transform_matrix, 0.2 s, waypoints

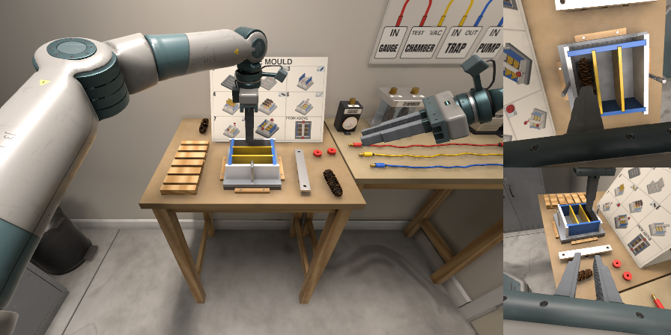R 590 -285 175, 34 74 -57, 91 -42 0, 24. L 715 5 92, 0 0 -100, -100 0 0, 0. Base. Head 0 40. Camera 140 -2 458, 76 0 -65, 0 -100 0
right matrix: 0.242 0.908 0.343 0.590 0.521 -0.420 0.743 -0.285 0.819 -0.001 -0.574 0.175; gripper: 0.024
left matrix: 0.000 -1.000 0.002 0.715 -1.000 0.000 -0.002 0.005 0.002 -0.002 -1.000 0.092; gripper: 0.000
base: 0.000 0.000 0.000
head: 0.001 0.699

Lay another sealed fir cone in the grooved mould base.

right matrix: 0.242 0.908 0.343 0.590 0.521 -0.420 0.743 -0.285 0.818 0.000 -0.575 0.175
left matrix: 0.000 -1.000 0.001 0.715 -1.000 0.000 -0.002 0.005 0.002 -0.001 -1.000 0.105; gripper: 0.040
head: 0.000 0.700
